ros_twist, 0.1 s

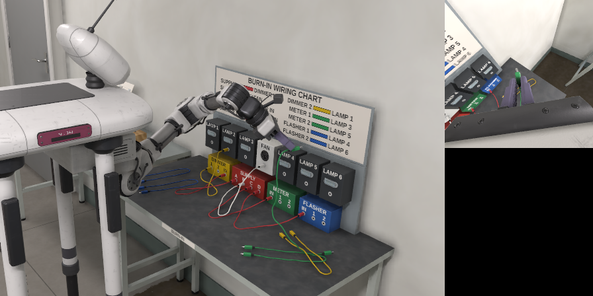R 616 -356 412, 60 -47 -65, -63 -78 -1, 10. Camera -460 -1277 922, 62 70 -35, 76 -65 4

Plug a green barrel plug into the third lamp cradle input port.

twist: {linear: {x: -0.008, y: 0.005, z: 0.230}, angular: {x: -0.25, y: -0.29, z: -0.01}}
gripper: {position: 0.000}
